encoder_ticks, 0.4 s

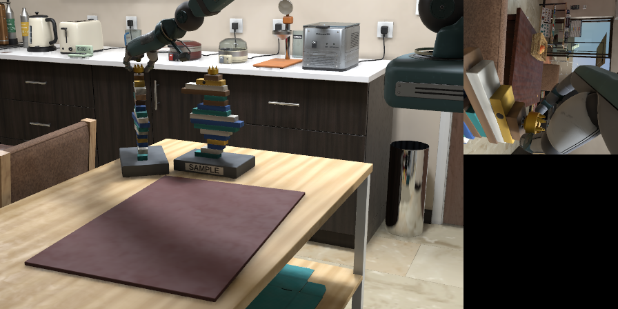R joints 2 62 61 -2 -55, 879 -54 291, 49 -51 -70, 78 62 9, 17, tips 15 25 125, 15 70 125, 6 44 74. Torso joints 787. Base. Camera -121 1377 526, 43 -86 -27, -90 -44 -1
2076,2751,2742,2022,1424,17,15,25,125,15,70,125,6,44,74,787,0,0,2048

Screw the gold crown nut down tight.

2076,2751,2741,2023,1425,0,16,40,121,17,57,123,6,44,71,787,0,0,2048
